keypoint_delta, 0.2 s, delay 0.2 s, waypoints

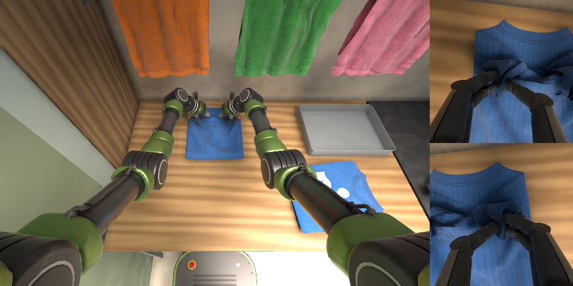R 70 802 654, 0 94 35, 100 0 0, 2, tips 0 -9 142, 12 9 144, -12 9 145. L -78 800 655, 0 94 35, 100 0 0, 4, tips 0 10 142, 12 -11 145, -12 -11 145. Base. Head 0 57. Camera 860, 0 84 54, 100 0 0

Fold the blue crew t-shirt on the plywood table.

R502509513450500500549500500t500473503i500526502m500526502 L498509513547500500454501500t500526503i500476502m500476502 B500500500
